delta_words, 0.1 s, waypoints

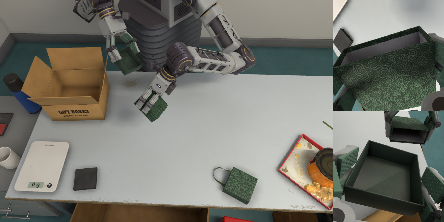R -166 646 720, 38 71 -59, -59 -31 -75, 88. L -76 737 560, -50 86 -12, 39 34 86, 97. Camera 968, -1 82 57, 100 1 0

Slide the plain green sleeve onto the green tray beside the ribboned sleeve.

R right 13 up 1 cw 4 tipright 1 close 4 L right 12 up 33 away 36 tipnear 6 cw 6 tipright 13 close 6
